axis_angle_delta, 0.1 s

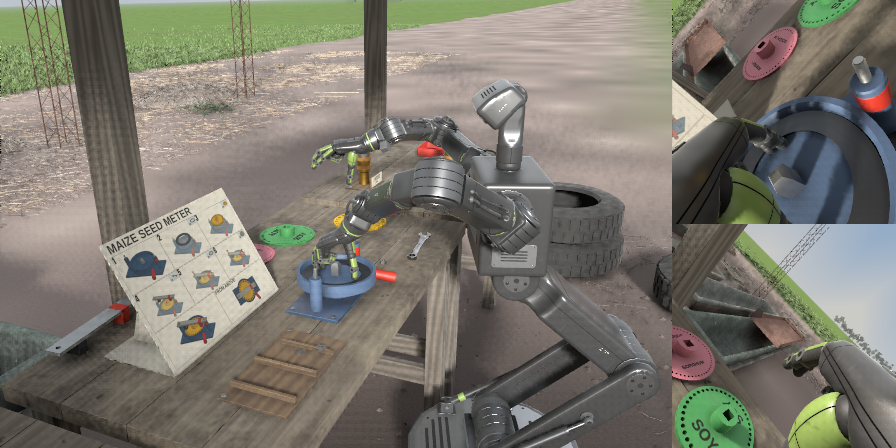R 500 -250 212, 47 -3 -88, 88 12 47, 96, tips 15 -12 123, 23 106 124, 6 106 125, -10 40 66, -21 39 60. L 448 130 64, 1 -1 -100, -86 50 -1, 91, tips 16 4 125, 24 -100 126, 6 -105 125, -10 -40 66, -21 -39 60. Base. Camera 296 1534 714, 10 -93 -35, -99 -10 -2

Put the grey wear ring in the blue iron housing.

right position: 0.0 0.0 0.0; rotation: -0.76 -0.65 0.00 0.1; thumb: 0.0 0.0 0.0; index: 0.0 0.0 0.0; middle: 0.0 0.0 0.0; ring: 0.0 0.0 0.1; little: 0.0 0.0 0.0
left position: 0.0 0.1 -0.1; rotation: 0.38 0.90 0.23 0.1; gripper: 8.7; thumb: -0.1 0.0 -0.1; index: 0.0 0.4 -0.1; middle: 0.0 0.5 0.0; ring: -0.1 0.0 0.0; little: 0.0 0.0 0.0
base: 0.0 0.0 0.0
